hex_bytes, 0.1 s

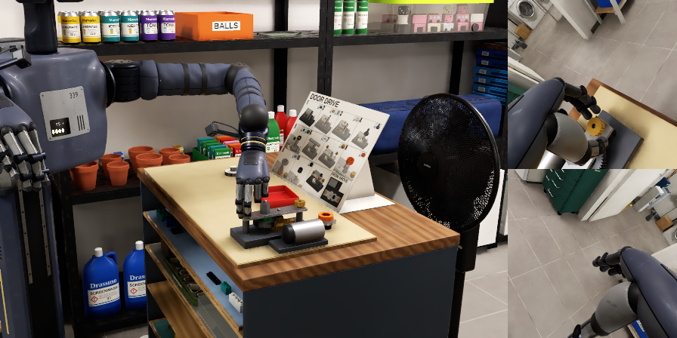R -373 284 910, 0 100 0, 82 0 -58, 96, tips 15 -12 123, 21 106 124, 4 106 125, -13 107 122, -28 104 102. L -19 496 1313, 0 100 1, 5 -1 100, 33, tips 15 -23 124, 24 -71 125, 7 -71 125, -10 -41 65, -22 -40 58. Base. Camera 590, 0 29 96, 100 0 0

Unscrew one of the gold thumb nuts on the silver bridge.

8008008008008008000008008008008008008008008008008008008008008008008008008007F77FB9F4A9080080080080080080080080080080180D80C80780780D800800800
